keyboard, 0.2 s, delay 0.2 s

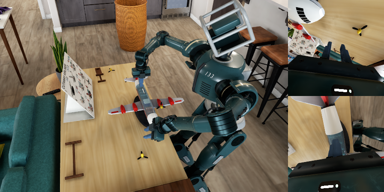R -14 919 1231, -1 100 0, 97 1 24, 0. L 18 934 826, -59 73 35, -9 37 -92, 29. Base. Camera 1069, 0 64 77, 100 -1 0

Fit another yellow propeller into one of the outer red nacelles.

L> a5 f29 s12 k5 e4 j3
